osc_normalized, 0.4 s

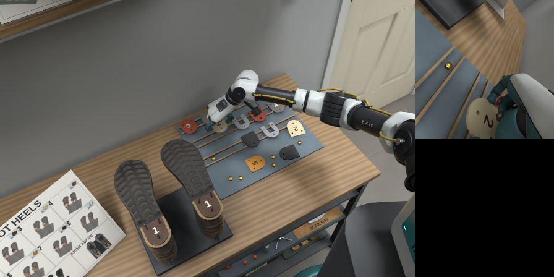R 459 -603 847, 9 -17 -98, 89 45 0, 36, tips 15 12 114, 15 81 114, 6 45 63, -10 43 56, -22 42 51. Base. Camera 435 265 1956, 5 -59 -81, -100 2 -7

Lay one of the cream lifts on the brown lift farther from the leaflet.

[-0.004, -0.001, 0.246, 0.001, -0.006, 0.000, 0.57, 0.000, 0.000, 0.000, 0.000, 0.000, 0.000, 0.000, 0.000, 0.000, 0.000, 0.000, 0.000, 0.000, 0.000, 0.000, 0.000, 0.000, 0.000]
